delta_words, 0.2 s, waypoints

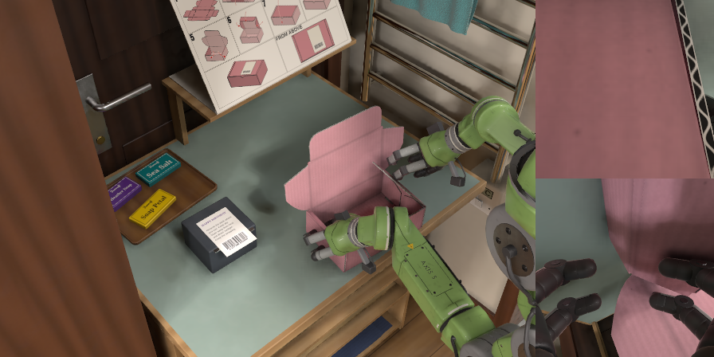R 261 1046 1065, -59 77 25, -75 -41 -52, 51, tips 18 -31 131, 18 36 128, -18 31 131, -18 -31 131. L 74 1121 938, -46 71 53, -78 -5 -62, 6, tips 19 17 128, 18 -5 126, -18 -6 127, -18 15 130. Base. Camera 1140, -3 71 71, 100 4 0

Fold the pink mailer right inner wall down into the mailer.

R left 14 down 5 near 5 tipaway 5 cw 4 tipleft 5 close 2t500501500i500497502m500499500r500500500 L down 3 tipaway 0 close 6t499497499i500509495m500510494r500483490 B500500500
